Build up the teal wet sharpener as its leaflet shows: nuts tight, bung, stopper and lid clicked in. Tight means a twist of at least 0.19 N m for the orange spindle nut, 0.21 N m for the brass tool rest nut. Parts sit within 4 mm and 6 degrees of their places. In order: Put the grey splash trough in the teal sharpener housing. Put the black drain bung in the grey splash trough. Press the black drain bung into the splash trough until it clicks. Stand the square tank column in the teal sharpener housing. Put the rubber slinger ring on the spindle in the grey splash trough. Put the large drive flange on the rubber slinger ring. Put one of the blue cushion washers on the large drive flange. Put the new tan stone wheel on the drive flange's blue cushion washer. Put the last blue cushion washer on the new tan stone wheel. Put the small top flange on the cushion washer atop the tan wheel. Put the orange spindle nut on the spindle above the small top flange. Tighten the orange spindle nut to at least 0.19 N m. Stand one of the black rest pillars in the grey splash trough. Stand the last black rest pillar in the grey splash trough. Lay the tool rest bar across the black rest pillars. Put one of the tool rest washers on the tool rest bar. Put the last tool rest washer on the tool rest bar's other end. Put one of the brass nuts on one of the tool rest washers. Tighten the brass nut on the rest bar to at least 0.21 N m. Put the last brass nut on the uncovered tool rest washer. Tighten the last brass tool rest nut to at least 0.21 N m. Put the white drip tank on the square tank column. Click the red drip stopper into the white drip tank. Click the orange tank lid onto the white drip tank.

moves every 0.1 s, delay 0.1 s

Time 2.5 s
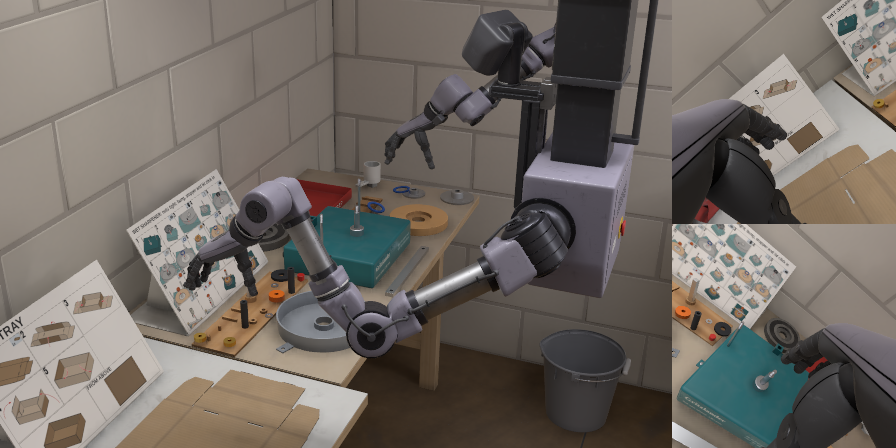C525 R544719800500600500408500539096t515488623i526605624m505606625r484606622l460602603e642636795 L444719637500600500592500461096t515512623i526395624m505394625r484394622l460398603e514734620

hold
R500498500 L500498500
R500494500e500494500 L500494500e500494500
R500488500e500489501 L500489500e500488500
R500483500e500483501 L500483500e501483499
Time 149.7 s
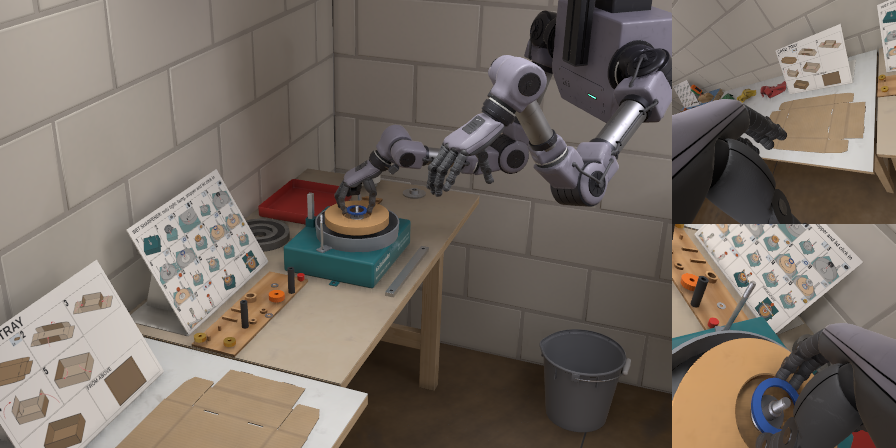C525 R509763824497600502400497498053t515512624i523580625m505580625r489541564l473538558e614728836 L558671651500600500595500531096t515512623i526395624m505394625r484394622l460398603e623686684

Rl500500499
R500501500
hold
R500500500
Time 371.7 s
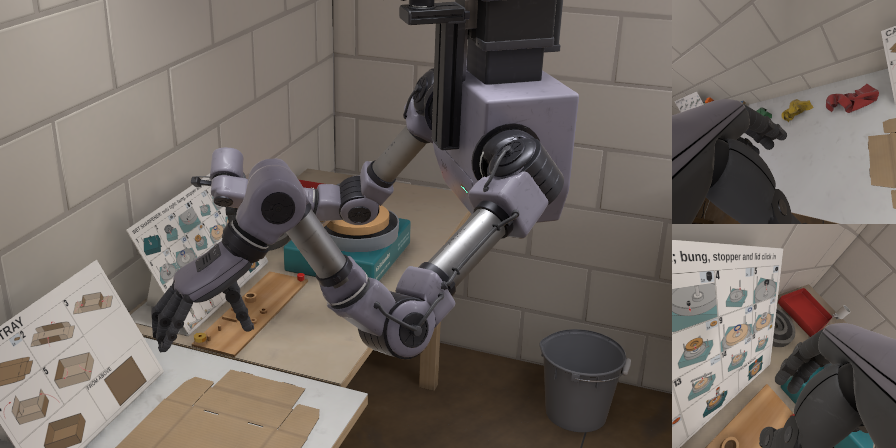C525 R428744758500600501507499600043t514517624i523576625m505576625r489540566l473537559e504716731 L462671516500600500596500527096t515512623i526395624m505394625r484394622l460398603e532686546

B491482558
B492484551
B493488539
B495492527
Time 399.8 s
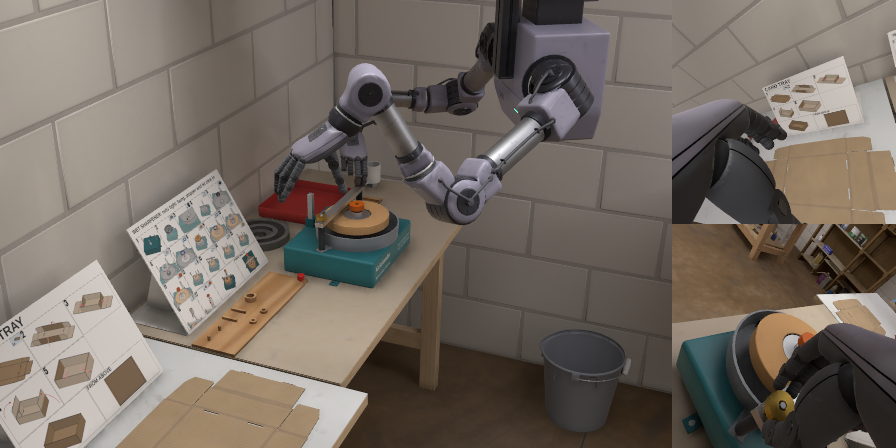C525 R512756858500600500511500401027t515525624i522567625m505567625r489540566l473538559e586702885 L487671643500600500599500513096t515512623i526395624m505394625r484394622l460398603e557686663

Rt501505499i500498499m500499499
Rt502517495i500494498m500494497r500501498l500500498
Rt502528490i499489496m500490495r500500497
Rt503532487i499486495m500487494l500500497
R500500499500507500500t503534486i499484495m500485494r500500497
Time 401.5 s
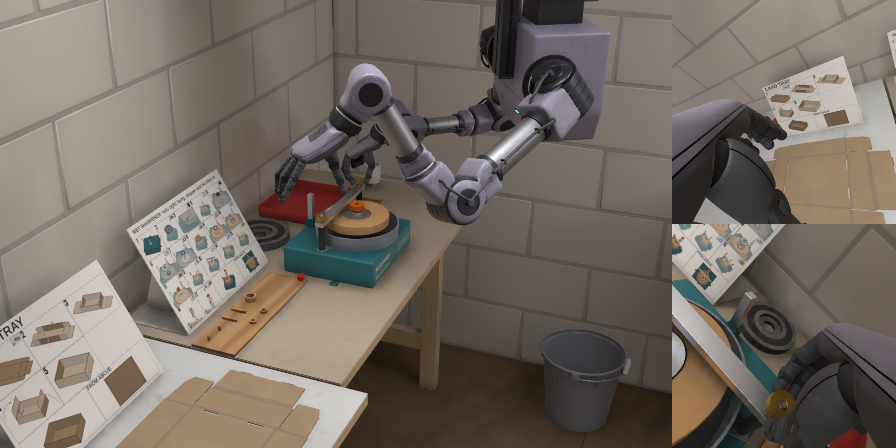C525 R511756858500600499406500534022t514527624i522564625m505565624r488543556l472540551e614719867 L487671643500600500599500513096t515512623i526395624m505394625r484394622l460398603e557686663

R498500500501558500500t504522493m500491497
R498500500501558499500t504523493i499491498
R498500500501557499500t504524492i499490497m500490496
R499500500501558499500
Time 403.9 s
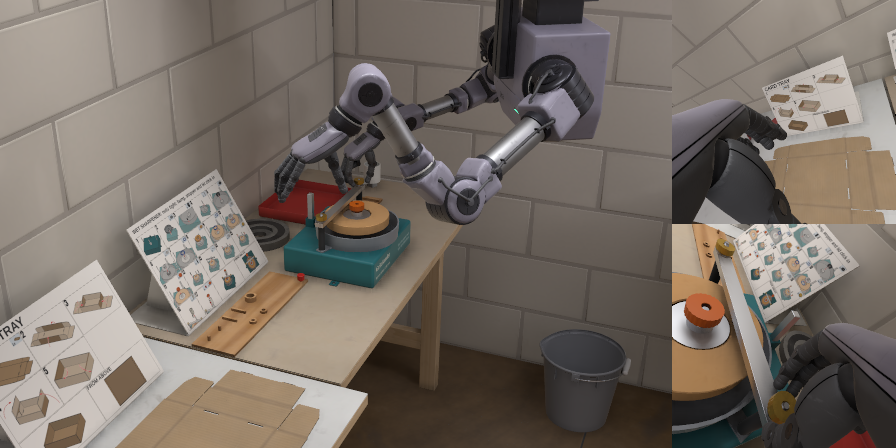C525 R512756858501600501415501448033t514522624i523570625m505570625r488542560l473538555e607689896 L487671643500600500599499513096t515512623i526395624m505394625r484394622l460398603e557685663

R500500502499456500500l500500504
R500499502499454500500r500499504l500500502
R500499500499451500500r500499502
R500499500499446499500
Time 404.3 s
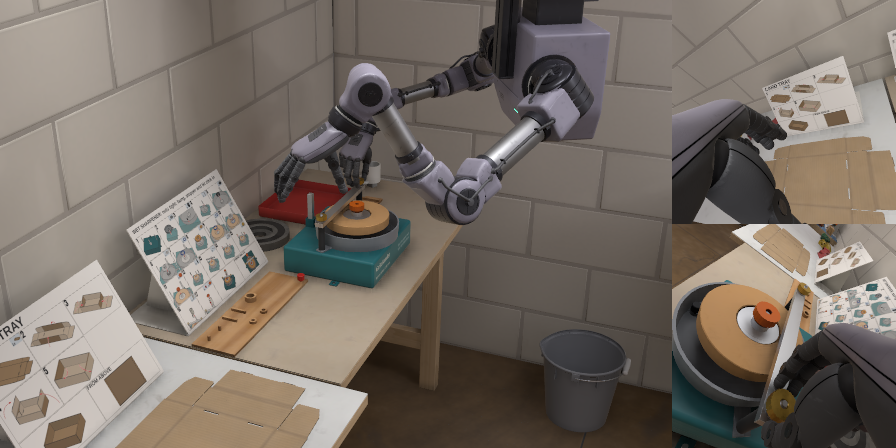C525 R512756858499600501466501406033t515523624i523570625m505571625r489541565l473538559e596691894 L487671643500600500599500513096t515512623i526395624m505394625r484394622l460398603e557686663

R500499499499451499500
R500498499499471499500
R501499500500489499500
hold
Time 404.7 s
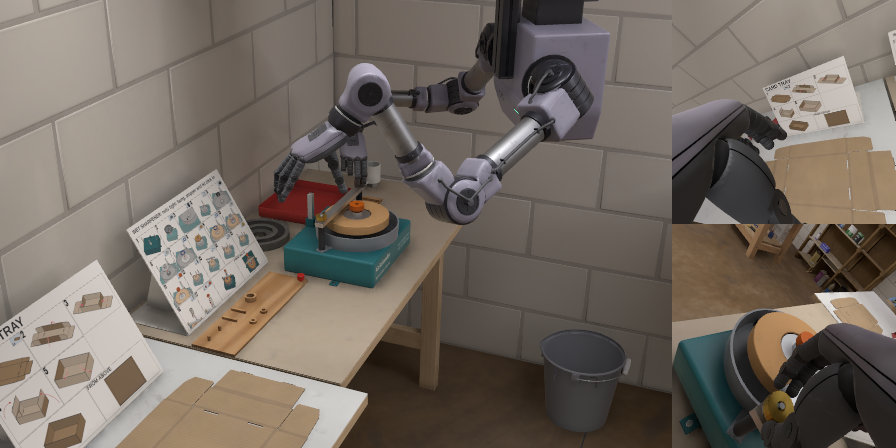C525 R512756858499600500511500401033t515522624i523570625m505571625r489540566l473538559e586702885 L487671643500600500599500513096t515512623i526395624m505394625r484394622l460398603e557686663

hold
Rt500501500i500499500m500498500
Rt500504500i500496500m500496500
Rm500496500
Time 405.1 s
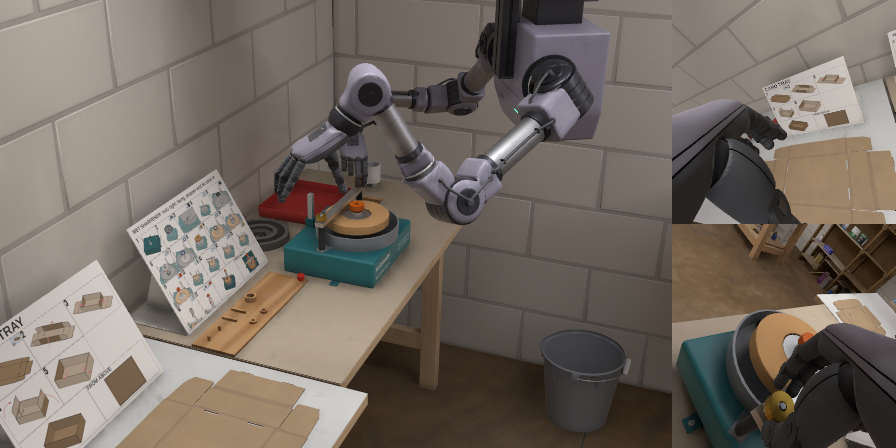C525 R512756858500600500511500401031t515523624i522569625m505569625r489540566l473538559e586702885 L487671642500600500599500513096t515512623i526395624m505394625r484394622l460398603e557686663

Rt500500501i500496500m500495500
Rt500498500i500496500m500496500
Rt500505499i500499500m500499499
Rt501520495i500493498m500494497r500500498l500500498
Rt503532488i499488495m500488494r500500497
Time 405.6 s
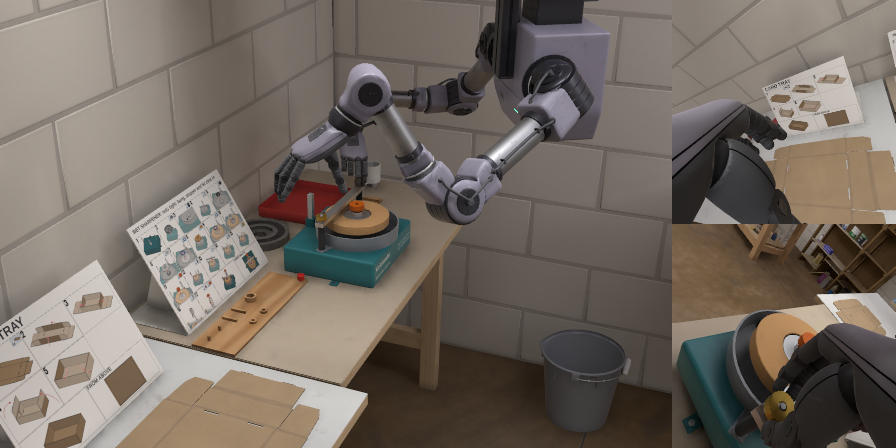C525 R512756858500600500511500401026t515524624i522565625m505565625r489540566l473538559e586702885 L487671642500600500599500513096t515512623i526395624m505394625r484394622l460398603e557686663

R500500500500507500500t504536485i499485494m500484493l500500497
R500500499500528500500t504535486i499484495m500483493r500500497
R500500499500546500500i499484495r500500497l500500498
R500500499500550500500t504532487l500500498
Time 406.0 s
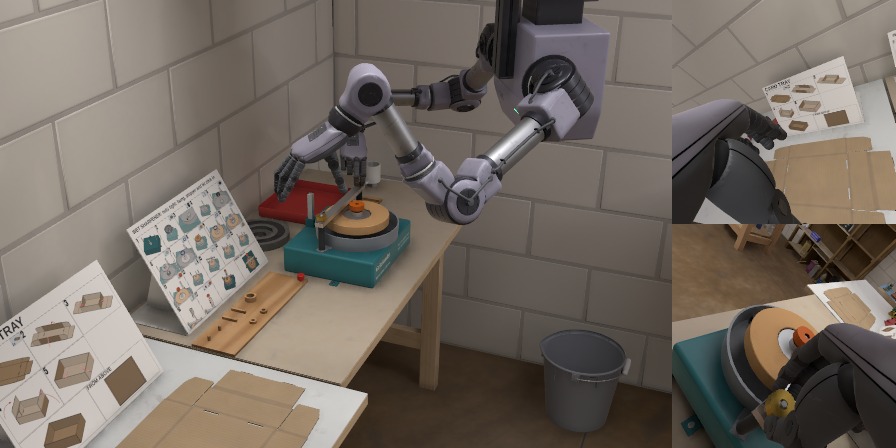C525 R512756858500600501484501401021t514528624i522564624m505565624r489540562l473538556e594694892 L487671643500600500599500513096t515512623i526395624m505394625r484394622l460398603e557685663

R499501499500549501500t504527490i499487496m500487495r500500497l500500498
R499501499500546501500t504523492i499490497m500489496l500501498
R499500499500544501500t503521493i499491497m500491496r500501497l500501498
R499500498500544501500t503518495i499492498m500491497l500501498
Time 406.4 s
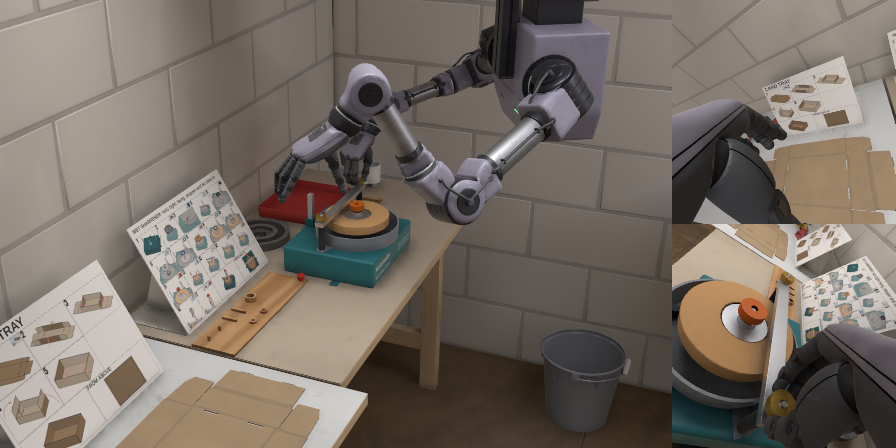C525 R512756858501600501424501435022t515528624i522564625m505565625r489540559l473538554e605686897 L487671643500600500599500513096t515512623i526395624m505394625r484394622l460398603e557686663

R499501498500550501500t502517495l500501498
R498501499500556501500t503516496i499493498m500491497r500501499
R498500500501557501500m500492497l500501499
R499500500501557500500t503517495r500501499l500501499
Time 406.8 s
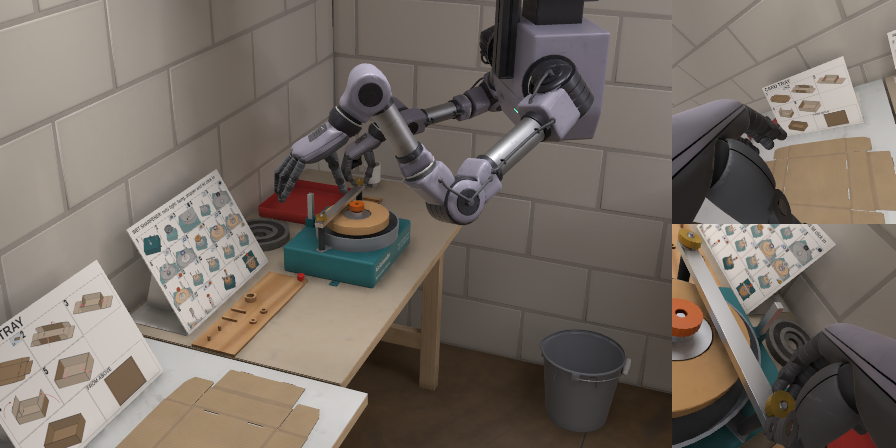C525 R511756858500600499400500504022t514526624i522563625m505564625r488542557l472539552e615712876 L487671643500600500599500513096t515512623i526395624m505394625r484394622l460398603e557686663

R499501500501558500500t503519495m500492497r500501499
R499501500501558500500m500491497
R499501500501558499500t503521494i499492498
R499501500501557499500
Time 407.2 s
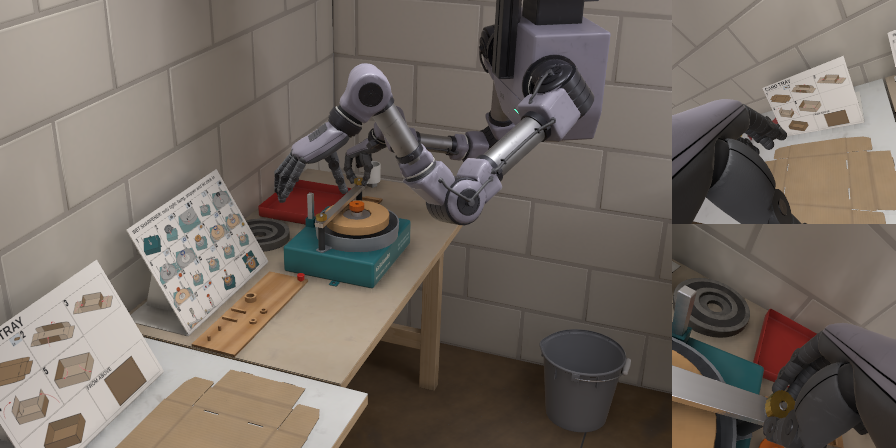C525 R511756858499600499436500577022t515527624i522563625m505564625r488543556l472540551e604730842 L487671642500600500599500513096t515512623i526395624m505394625r484394622l460398603e557686663

R499500500501557499500
R499500500501551499500t504520494
R499500499501529499500t504519494i499493497
R500500499t504518495
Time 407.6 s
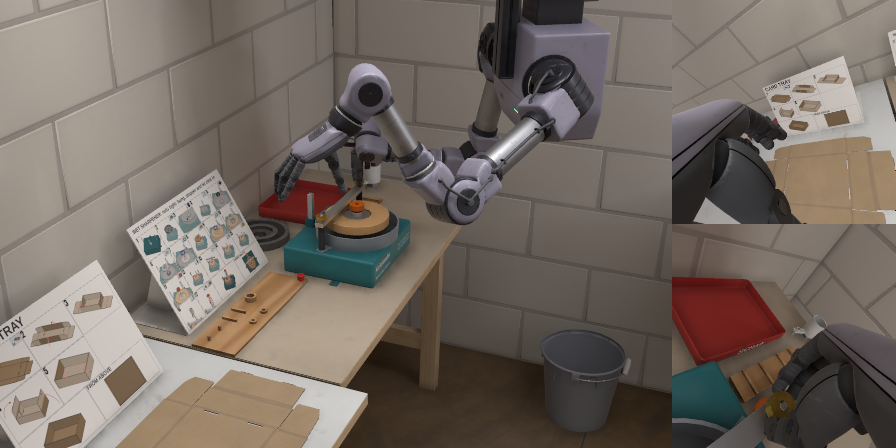C525 R511756859499600500505500600022t514527624i522563625m505565625r488543556l472540551e588731831 L487671642500600500599500513096t515512623i526395624m505394625r484394622l460398603e557686663

R500500499500502499500t504517495
Rt503517495
Rt502514497i499494499m500492497
R499500499500499500500t501510498i500496499m500494498
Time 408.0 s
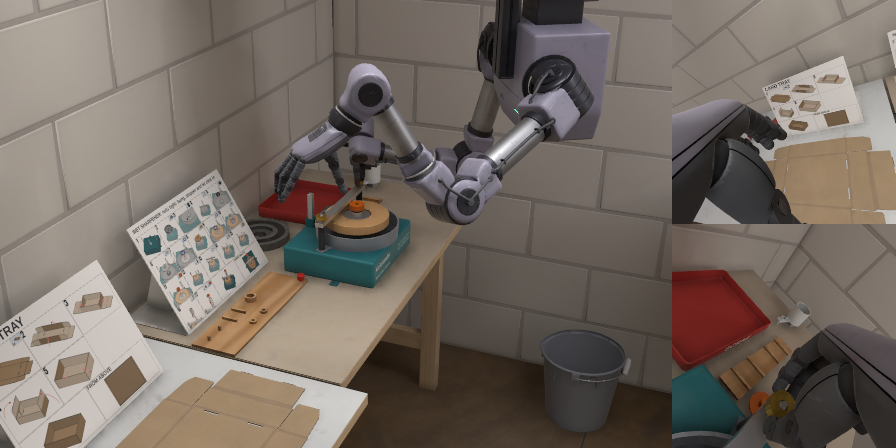C525 R511756859500600500509500600022t515527624i522564624m505565625r488543556l472540551e587730831 L487671643500600500599500513096t515512623i526395624m505394625r484394622l460398603e557686663

R499500499500495500500t500502500i500499500m500499500
R499501499500486500500t500499500i500500499m500501500
R499501499499468500500i500500499
R500501499499453500500t500499500i500501500
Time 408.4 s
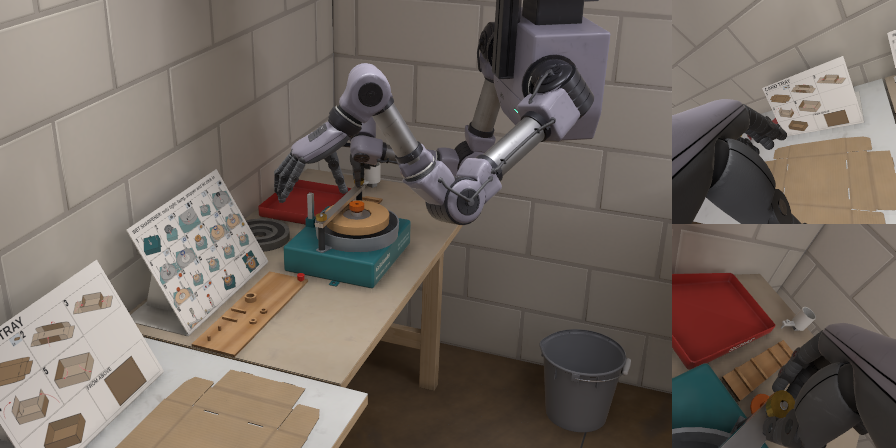C525 R510756858500600500494500600025t515526624i522565625m505567626r488543556l472540551e593731833 L487671642500600500599500513096t515512623i526395624m505394625r484394622l460398603e557685663

R502500499500446500500m500500499
R501499499500444500500t500497499i500504500m500503499
R501499499500444501500t500496500i500503500m500503500
R501499500500444501500t500496499i500502500
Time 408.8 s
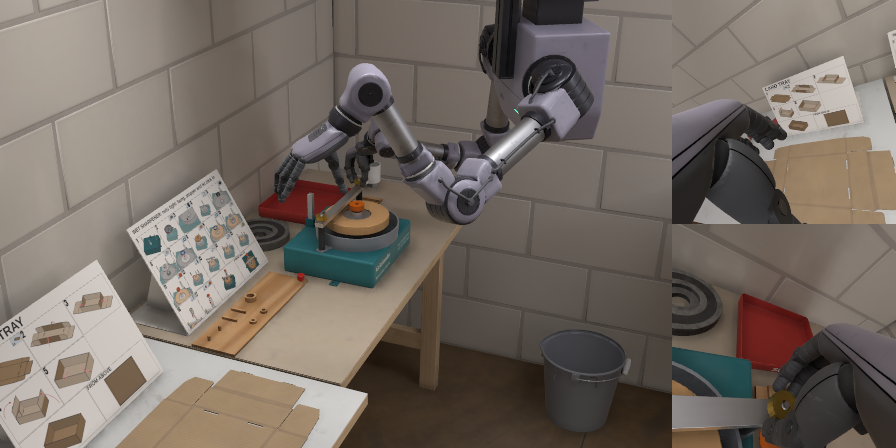C525 R510756858501600500424500566029t515524624i522567624m505569625r488543556l472540551e610726853 L487671642500600500599500513096t515512623i526395624m505394625r484394622l460398603e557685663

R502500499499445501500t500499500m500501500r500499502l500499502
R502500499499444500500i500501500m500501500r500499505l500499504
R502500500498443500500i500502500r500499505l500499504
R501499500498446500500r500499505l500499505
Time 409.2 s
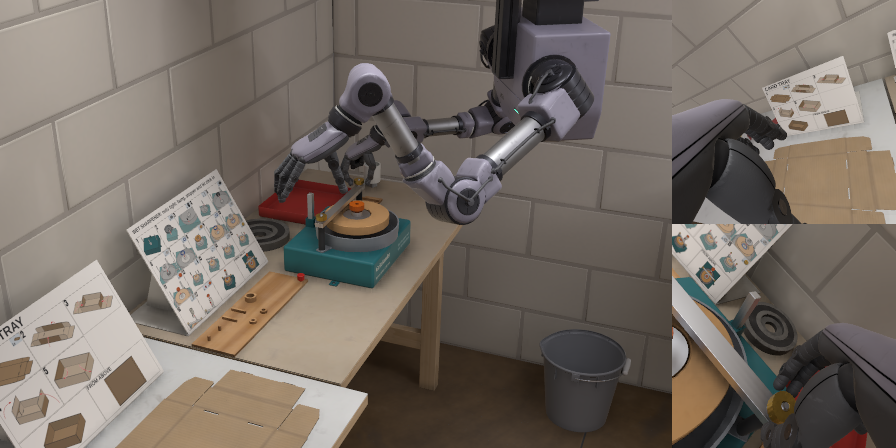C525 R511756858500600502401501490033t515522624i522569625m505570625r488542559l473539553e613701887 L487671643501600500599499513096t515512623i526395624m505394625r484394622l460398603e557685663

R501499501499451500500t500501500r500499505l500499504
R501500501499455500500r500499505l500499504
R500500502499454499500
R500499502499453499500
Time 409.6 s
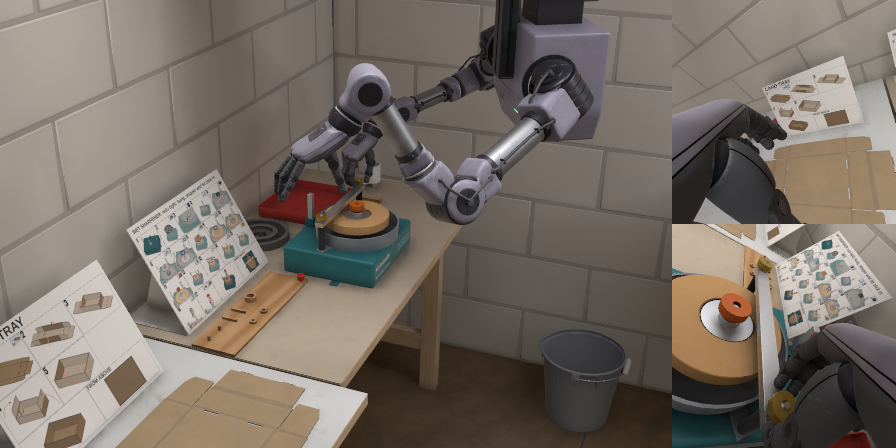C525 R512756858500600501431501427033t515523624i523571625m505571625r489540565l473538558e601686897 L487671643500600500599500513096t515512623i526395624m505394625r484394622l460398603e557685663

R500498499499449499500
R500499499499447500500
R500499499498455499500
R500499500499475499500
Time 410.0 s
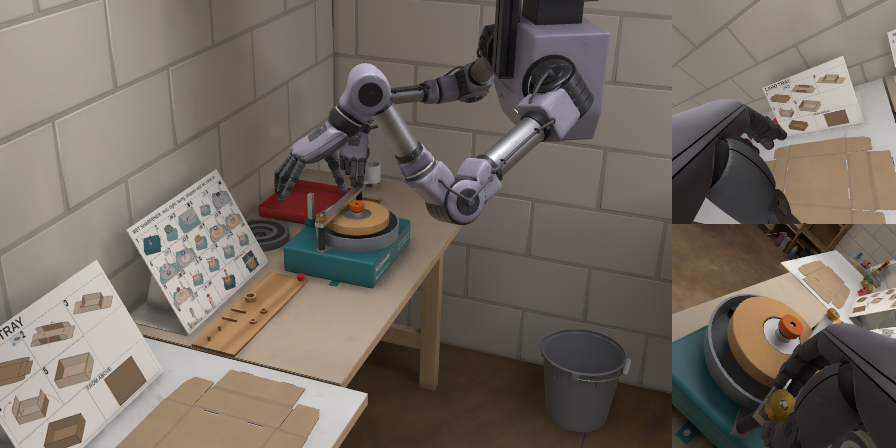C525 R512756858499600500498500400033t515523624i523571625m505571625r489540566l473538559e588700886 L487671642500600500599500513096t515512623i526395624m505394625r484394622l460398603e557686663

R501499500500492499500
hold
R500500500
Rt500502500i500499500m500497500
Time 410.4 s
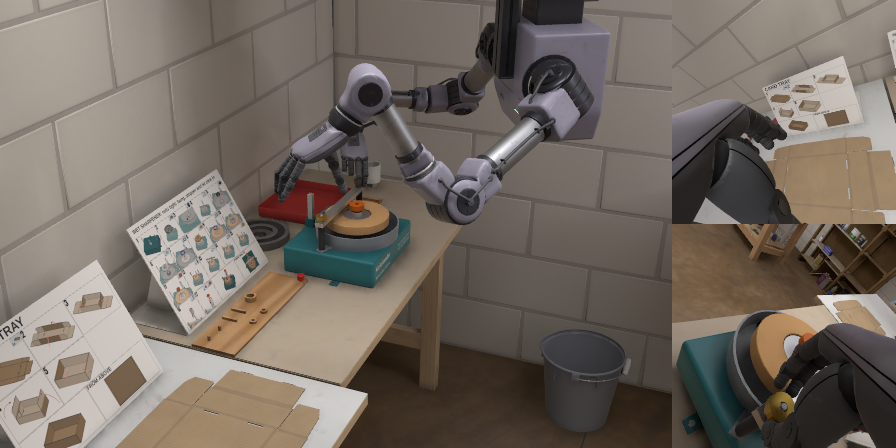C525 R512756858500600499511499401033t515523624i523571625m505571625r489540566l473538559e586702885 L487671643500600500599500513096t515512623i526395624m505394625r484394622l460398603e557686663

Rt500504500i500497500m500495500
hold
Rt500499500i500497500m500495500
Ri500497501
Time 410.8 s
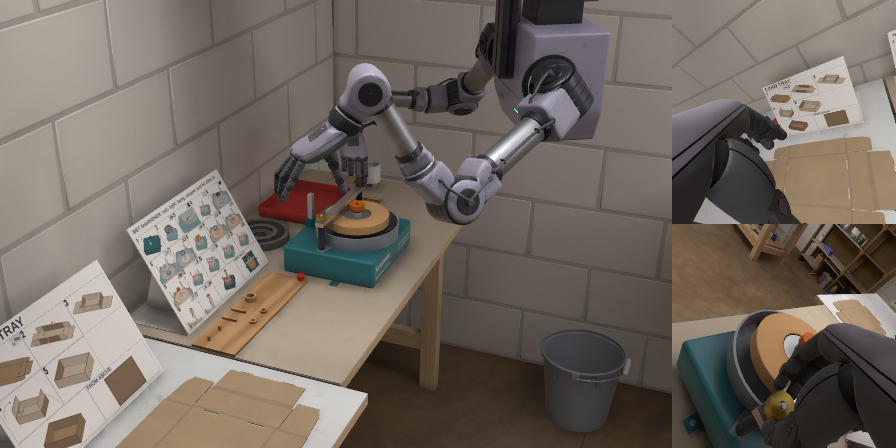C525 R512756858500600500511500401028t515524624i522568625m505566625r489540566l473538559e586702885 L487671643500600500599500513096t515512623i526395624m505394625r484394622l460398603e557686663

hold
Ri500497500m500501500
Rt501512498i500496499m500495498r500500499l500500499
Rt502522494i499492497m500490496r500500497l500500497
Rt502522494i499492497m500489496
R500500500500511500500t502523493i499491497m500488495r500500497
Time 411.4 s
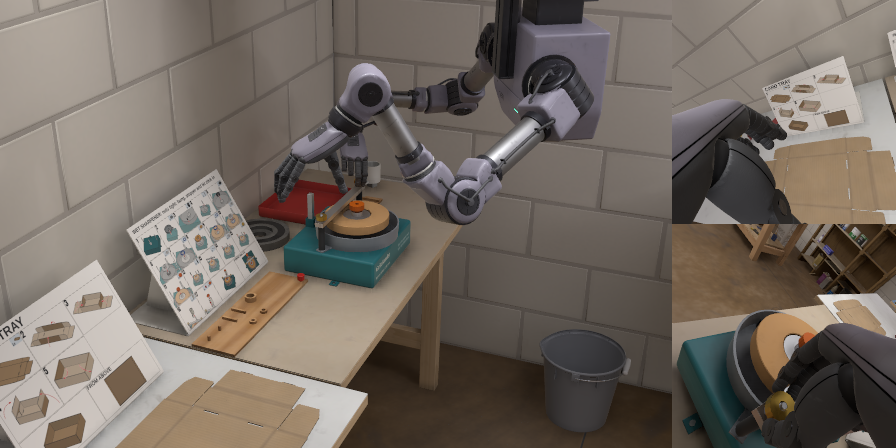C525 R512756858500600500511500401022t516526624i522563625m505564625r489540563l473538557e586702885 L487671643500600500599500513096t515512623i526395624m505394625r484394622l460398603e557686663

R499500500501533500500t501524493i499491497m500487495r500500497l500500498
R500501500501548500500t501523493m500488495l500500498
R500500500500551500500t501525492i499490497m500487495r500500497l500500498
R499501500500549501500t502525491i499489496m500485493r500501497l500501498
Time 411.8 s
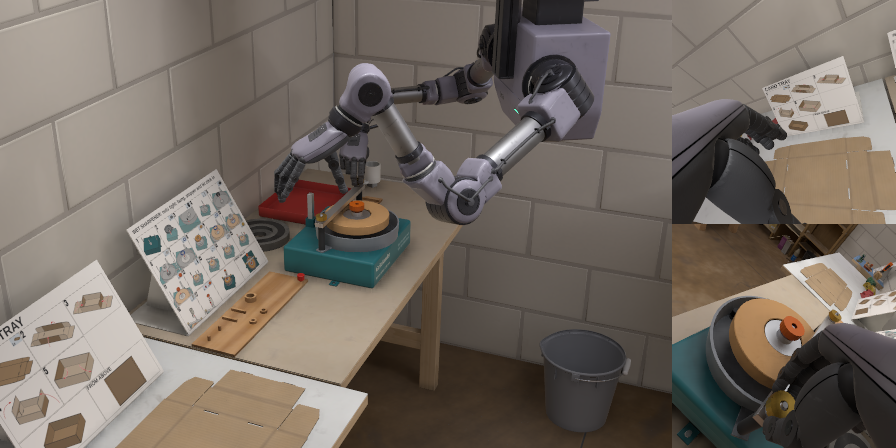C525 R512756858501600501463501407022t515527624i522563624m505564625r489540561l473538555e597689896 L487671642500600500599500513096t515512623i526395624m505394625r484394622l460398603e557685663

R499501500500546501500t503526491l500501498
R499500499499545501500t503524492m500486494r500501497l500501498
R499500499500546501500t502523492i499491497r500501498l500501498
R499500499500550501500t502522493m500487495
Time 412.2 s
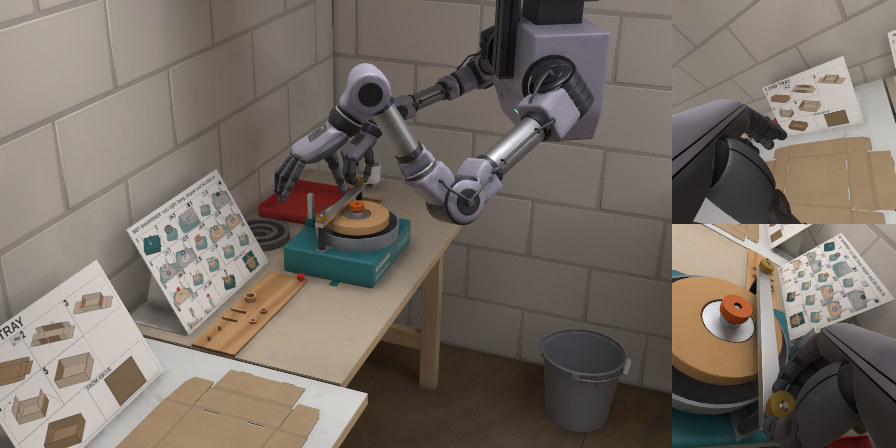C525 R512756858501600500413501451021t515527624i522563624m505564625r488542557l473539552e609692894 L487671643500600500599500513096t515512623i526395624m505394625r484394622l460398603e557686663

R499500500501555501500t502520494i499492498m500488495r500501499l500501499
R499500501501558501500t502519494i499493498
R499500501501559500500t502518494m500488495
R499500501501559500500t501517495i500493498m500489496
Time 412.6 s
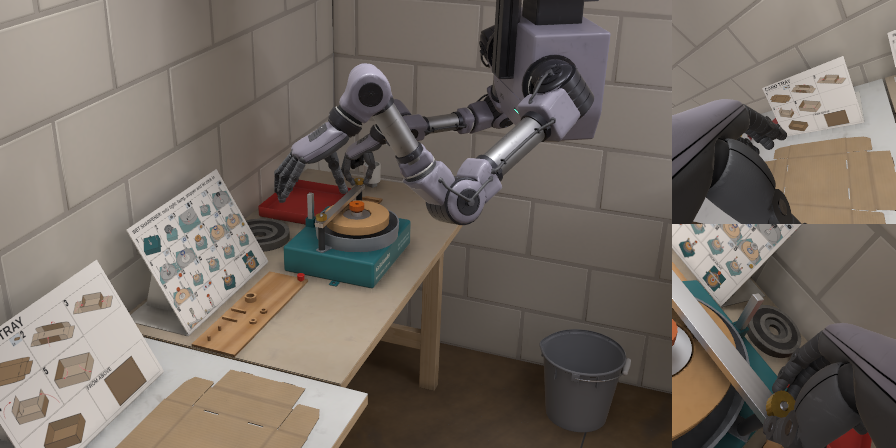C525 R511756858500600499404500528022t515527624i522563625m505564625r488543556l472540551e614720865 L487671642500600500599500513096t515512623i526395624m505394625r484394622l460398603e557686663

R499501500501558499500
R500501501501557499500t501520494i499492498m500488495
R500500500501558499500
R500500500501557499500
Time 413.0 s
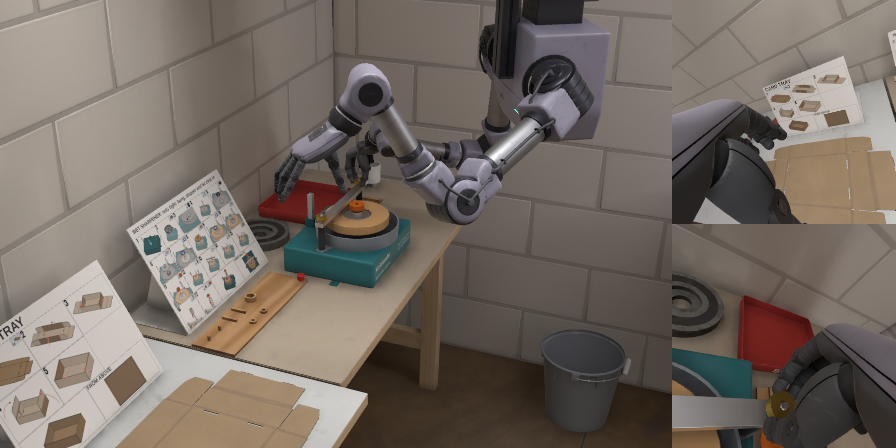C525 R511756859499600499467500594022t515527624i522563625m505564625r488543556l472540551e598731836 L487671642500600500599500513096t515512623i526395624m505394625r484394622l460398603e557686663

R501500500501546499500t502520494
R501500499500526499500
hold
R501500499500501499500t503518495i499493498
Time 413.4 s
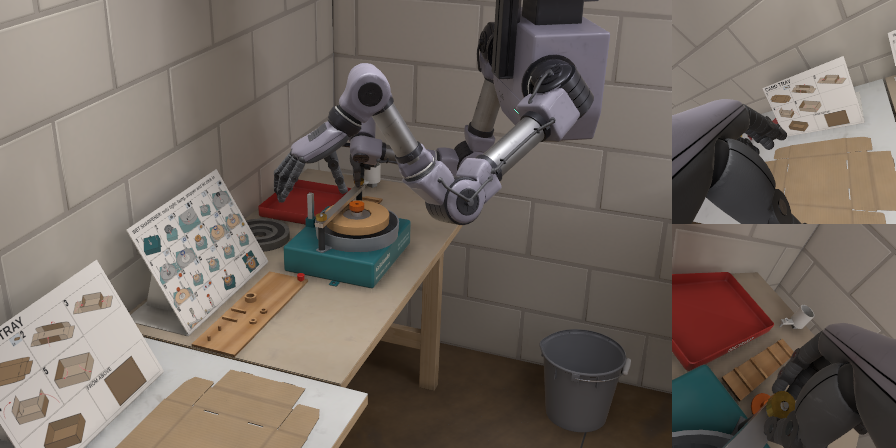C525 R511756859499600500509500600022t515527624i522563625m505564625r488543556l472540551e588731831 L487671643500600500599500513096t515512623i526395624m505394625r484394622l460398603e557686663

hold
hold
R500500499500496499500t501510498i500496499m500493498
R500500499500489499500t499501500i500499500m500499500
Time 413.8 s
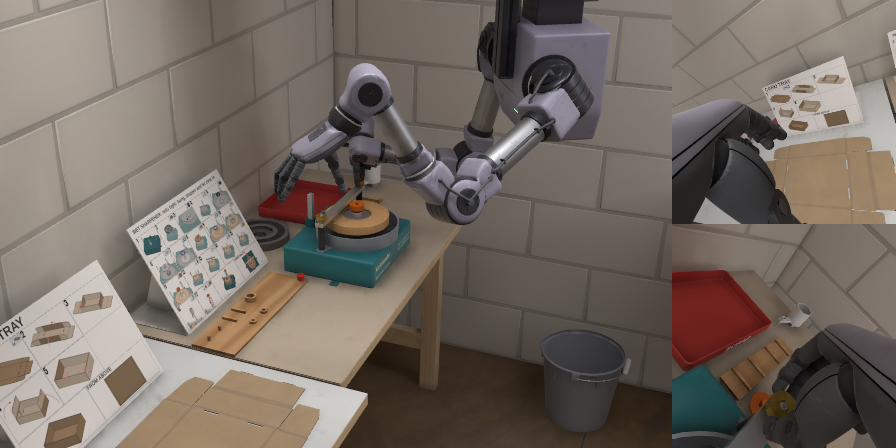C525 R511756859500600500508500600022t516527624i522564625m505564625r488543556l472540551e588731831 L487671643500600500599500513096t515512623i526395624m505394625r484394622l460398603e557686663

R500501498499472500500t499500500i500501500m500501500
R500501498499455500500t499499500
R501501499500446500500i500501500m500500499
R501500499500445501500t500499500i500501500m500500499
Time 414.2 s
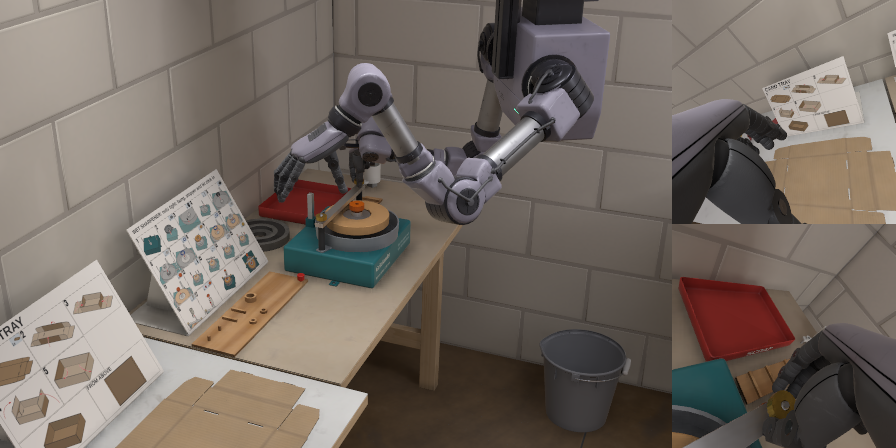C525 R511756858501600500452500588026t515525624i522565625m505567626r488543556l472540551e601731838 L487671642500600500599500513096t515512623i526395624m505394625r484394622l460398603e557685663

R501499499499444501500t500496500i500504500m500503500
R501499499499445501500t500496499i500503500m500504500
R501499499499444501500t500497500
R501500499499444500500t500501500i500502500m500502500r500499504l500499503
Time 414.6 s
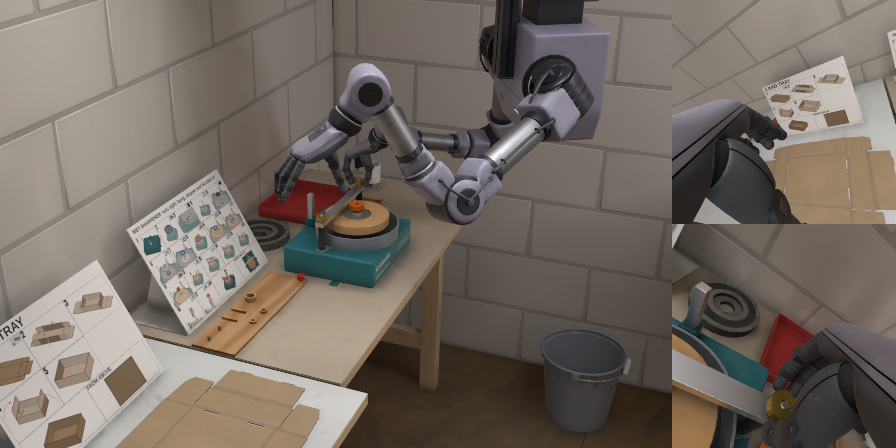C525 R511756858500600501406500535032t515522624i522569625m505569625r488543556l472540551e614717869 L487671642501600500599499513096t515512623i526395624m505394625r484394622l460398603e557685663

R502499500499444500500r500498506l501498505
R501499500498444500500t500501500i500502500r500497507l501498506
R501500501498448500500r500499505l500499505
R500500502499454500500r500500504
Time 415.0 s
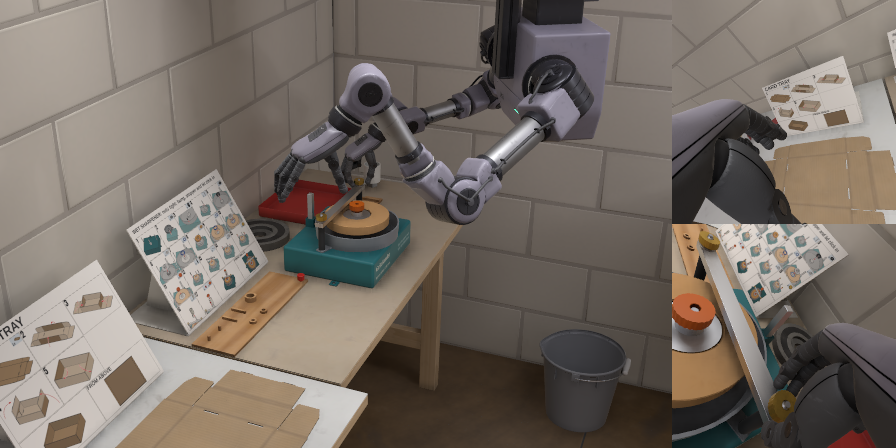C525 R512756858500600501410501456033t515523624i523570625m505571625r489540562l473538557e607689896 L487671643501600500599499513096t515512623i526395624m505394625r484394622l460398603e557685663

R500500502499455500500r500500503l500500502
R500499501499454499500
R500498500499451499500
R500498499499448499500
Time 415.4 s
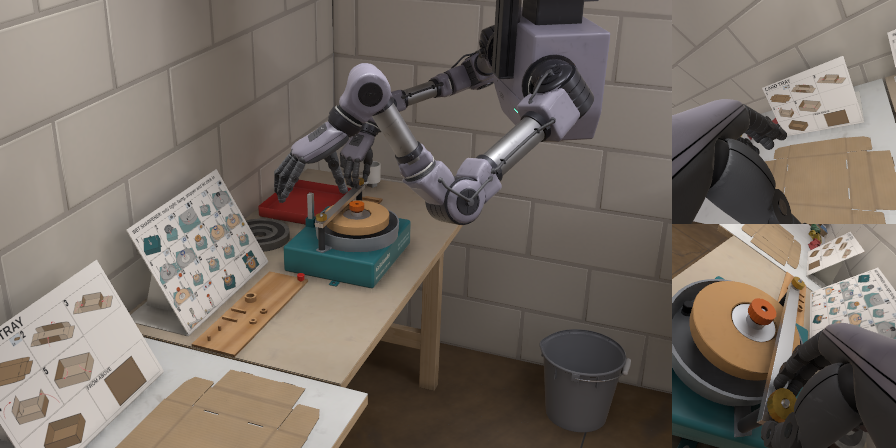C525 R512756858500600501457501410033t515523624i523571625m505571625r489540566l473538559e596691894 L487671643500600500599500513096t515512623i526395624m505394625r484394622l460398603e557686663

R500499500499451499500
R500499500499471499500
R500499500
hold
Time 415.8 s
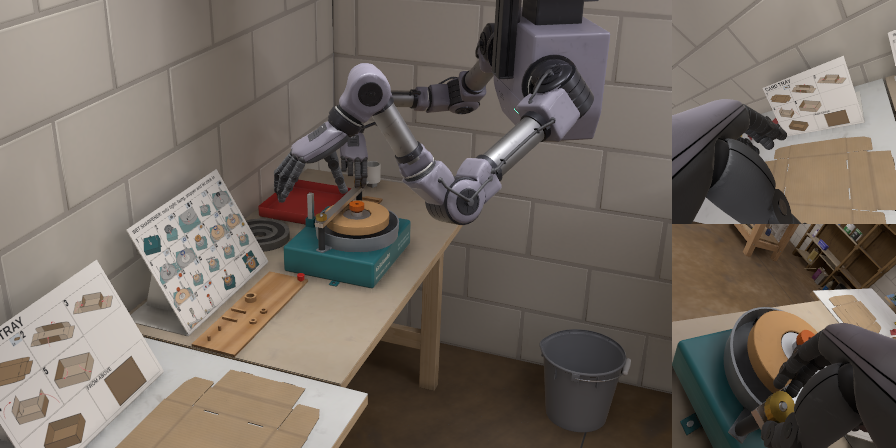C525 R512756858500600500511500401033t515522624i523571625m505571625r489540566l473538559e586702885 L487671643500600500599500513096t515512623i526395624m505394625r484394622l460398603e557686663

hold
Rt500502500i500498500m500498500
Rt500504500i500495500m500495500
hold
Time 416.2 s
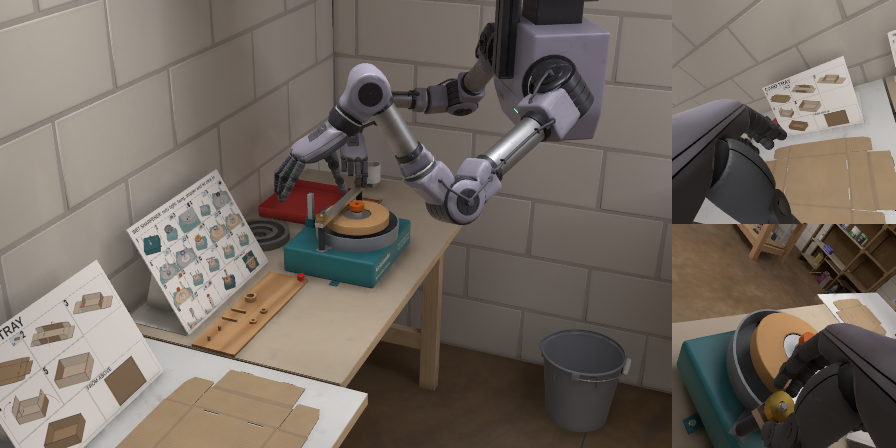C525 R512756858500600500511500401032t515523624i523570625m505570625r489540566l473538559e586702884 L487671642500600500599500513096t515512623i526395624m505394625r484394622l460398603e557686663

Rt500499500i500495500m500495500
Rt500505499i500498499m500498499
Rt501517496i500493498m500494497r500501498l500500498
Rt502526492i499490496m500490495r500500497
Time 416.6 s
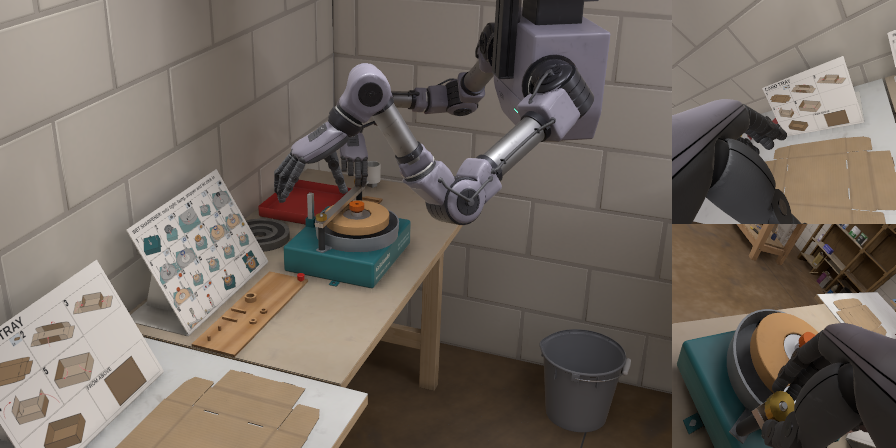C525 R512756858500600500511500401024t515525624i522564625m505565625r489540565l473538559e586702884 L487671643500600500599500513096t515512623i526395624m505394625r484394622l460398603e557686663

Rt502521494i499492498m500492497l500500497
R500500499500507500500t502523493i499490497m500490496r500500497
R500500499500527500500t503526491i499489496m500489495r500500497l500500498
R500501500501546500500t503528490i499488496m500488495l500500498
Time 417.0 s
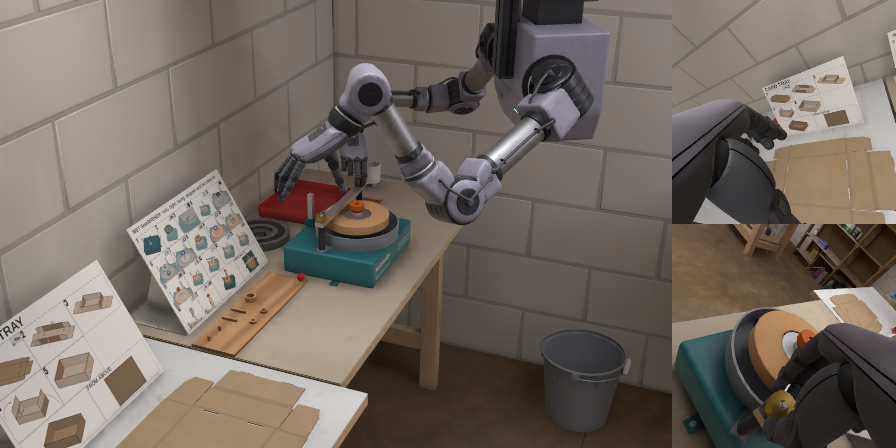C525 R512756858501600500494500400022t515527624i522563624m505564624r489540561l473538556e590699888 L487671642500600500599500513096t515512623i526395624m505394625r484394622l460398603e557685663

R499501500500552501500t503529489r500500497l500500498
R499500500500550501500t504531488i499484495m500484494l500501498
R499500499500545501500t503529489i499485495r500501497l500501498
R499500499500544501500t503527490m500485494l500501498
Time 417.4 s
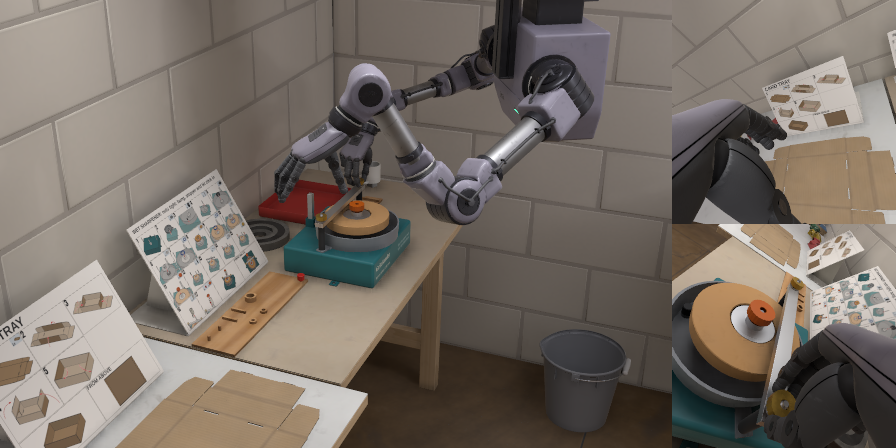C525 R512756858501600501429501429021t515528624i522563625m505564625r488540558l473539553e602686898 L487671642500600500599500513096t515512623i526395624m505394625r484394622l460398603e557686663

R499500499500545501500t503524492i499488496m500487495r500501498l500501498
R498501499500551501500t503522493i499490497m500490496r500501499
R498501500501555501500t502520494i499491497r500501499l500501499
R498500501501557501500t502518495i499492498m500491497r500501499
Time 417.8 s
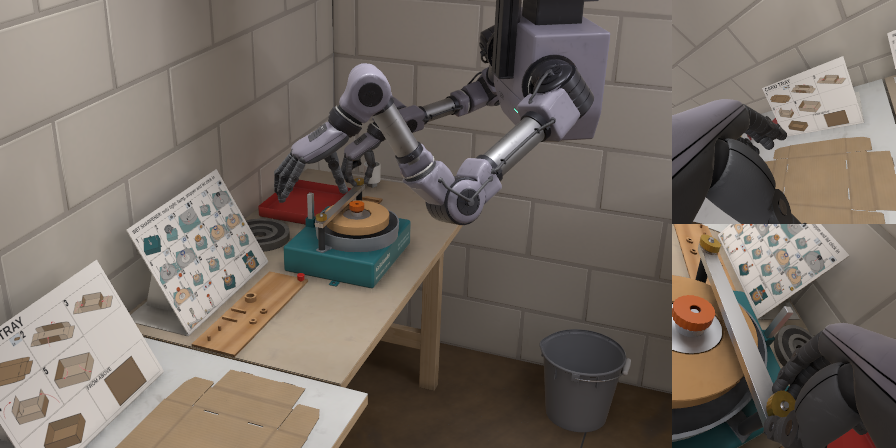C525 R511756858500600499400500503022t514527624i522563625m505565625r488542556l472540551e614704884 L487671643500600500599500513096t515512623i526395624m505394625r484394622l460398603e557686663

R499500501501558500500r500501499
R499501501501558500500t503518495
R499501501501558499500
R500501501501557499500i499493498m500492497
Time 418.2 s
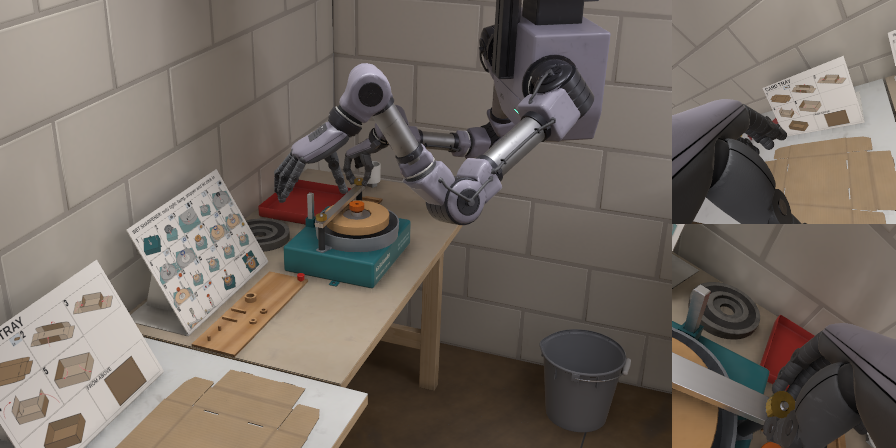C525 R511756858499600499428500569022t515527624i522563625m505564625r488543556l472540551e609728849 L487671642500600500599500513096t515512623i526395624m505394625r484394622l460398603e557686663

R500501500501558498500i499492498
R500501500501558498500
R500500500501549498500
R500500499501529499500
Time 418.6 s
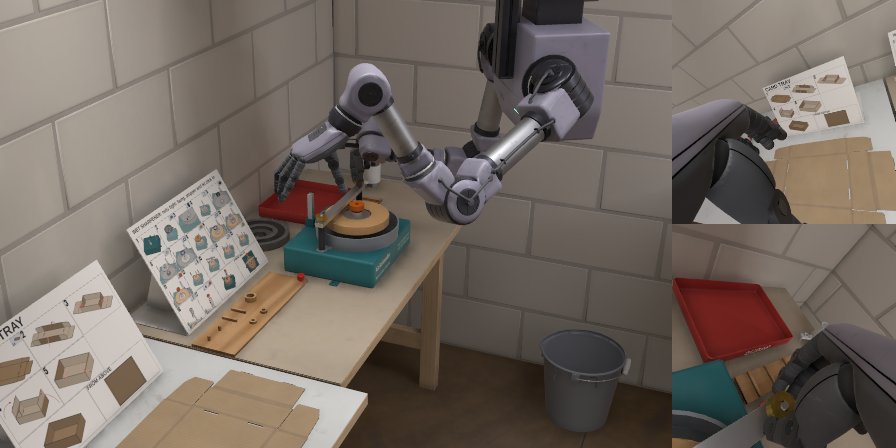C525 R511756859499600500500500600022t515527624i522563625m505565625r488543555l472540551e590731832 L487671642500600500599500513096t515512623i526395624m505394625r484394622l460398603e557686663

hold
hold
hold
R501501499500496499500t501511497i500495498m500494498
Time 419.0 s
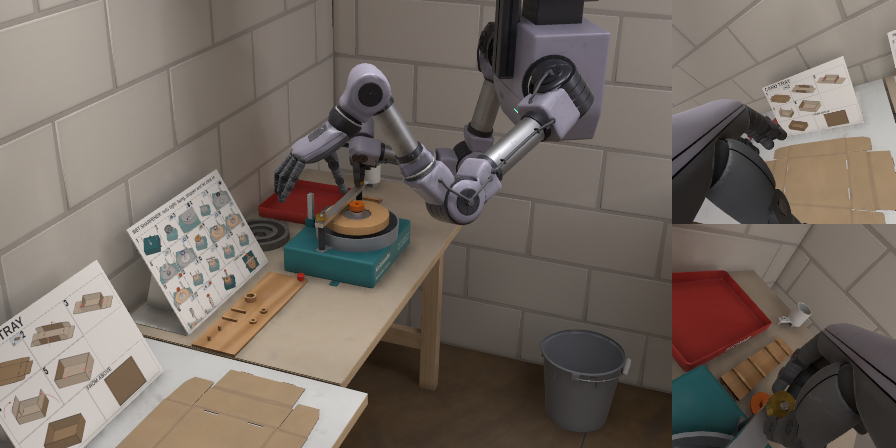C525 R511756859499600500509500600022t515527624i522564625m505565625r488543555l472540551e587731831 L487671643500600500599500513096t515512623i526395624m505394625r484394622l460398603e557686663

R501501499500489499500t500503500i500499500m500498500
R500501499499472499500t500499500i500501500m500501500
R500501499499455500500
R501501499500446500500t500499500
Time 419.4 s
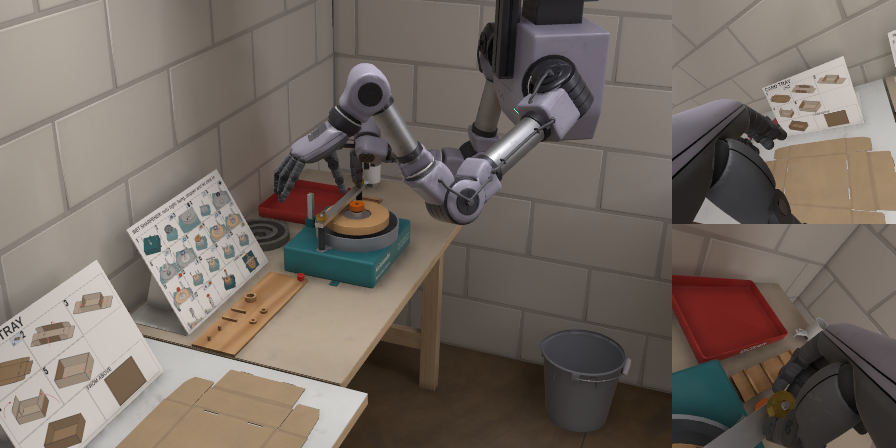C525 R510756858501600500470500595025t515526624i522565625m505567626r488543555l472540551e597731835 L487671642500600500599500513096t515512623i526395624m505394625r484394622l460398603e557685663

R501500499500445501500t500499500i500501500m500501500
R501499499500444501500t500496500i500504500m500503500
R501499500499445501500t499496500m500504500
R501499500499445500500i500504500r500500501l500500501
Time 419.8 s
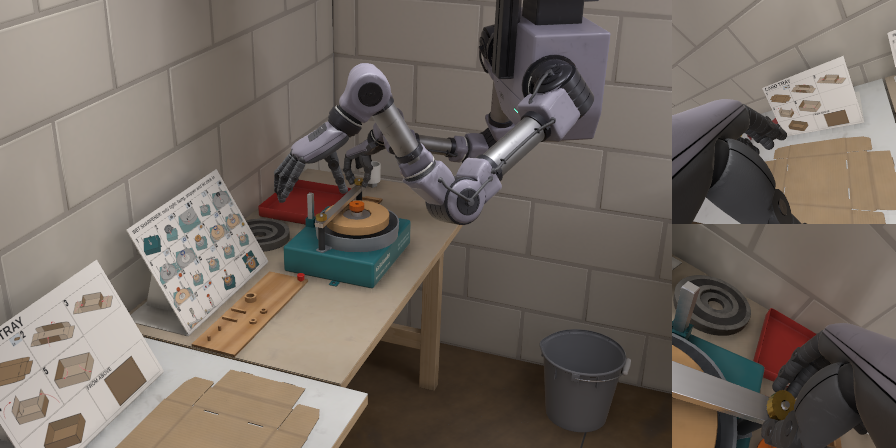C525 R511757858500600501410500543031t515522624i522568625m505569625r488543555l472540551e613723860 L487671642501600500599499513096t515512623i526395624m505394625r484394622l460398603e557685663

R501499499499445500500t499500500r500499505l500499504
R502499499498443500500t500501500i500502500l501498505
R502499500498445500500i500501500r500499505l501498506
R501499501498449500500r500499505
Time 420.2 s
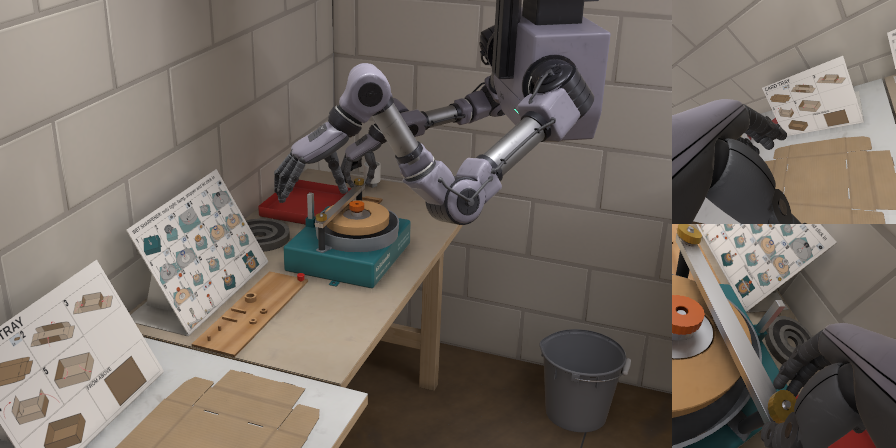C525 R512756858501600501407501464034t514522624i523571625m505571625r488542560l473538556e610695892 L487671643501600500599499513096t515512623i526395624m505394625r484394622l460398603e557685663

R500500501499454500500r500499505l500500503
R499500502499454500500r500499504
R500499502499453500500l500500501
R501499500499451499500
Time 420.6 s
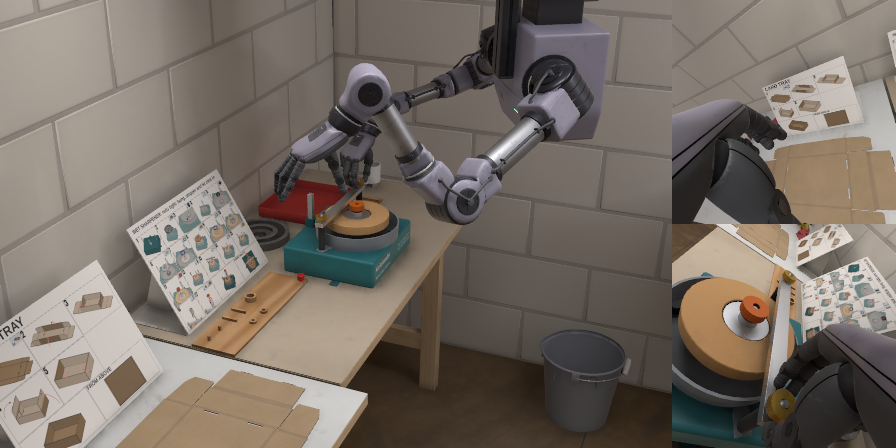C525 R512757859500600501450501413033t515522624i523571625m505571625r489540566l473538559e599688896 L487671643500600500599500513096t515512623i526395624m505394625r484394622l460398603e557686663

R501499499499448499500
R500498499499452499500
R499498500499470499500
hold
